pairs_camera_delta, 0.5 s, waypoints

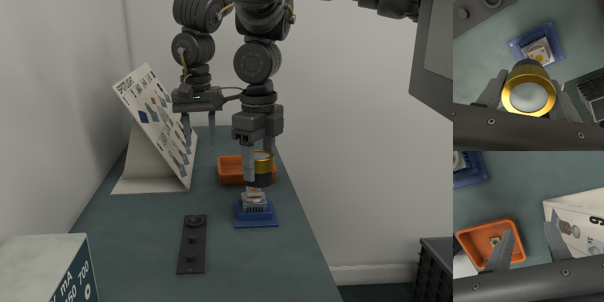R -61 -26 884, 5 94 35, -100 5 -1, 44. L 64 35 743, 4 94 35, 61 -30 73, 59. Base. Camera 414, -3 -94 -35

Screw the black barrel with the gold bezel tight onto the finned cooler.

R: position x=-6 y=-3 z=+5 rotation rx=+0.2 ry=+0.0 rz=+0.2 | L: position x=-8 y=+26 z=+35 rotation rx=+0.2 ry=-4.0 rz=-1.3 grip=-10 | base forward=+0 left=+0 turn_left=+0.0
